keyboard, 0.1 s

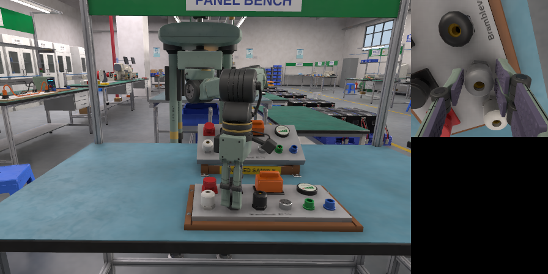R 69 279 536, 0 100 0, -37 0 -93, 39. Base. Camera 336, 0 26 97, 100 -1 0

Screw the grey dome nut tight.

> q11
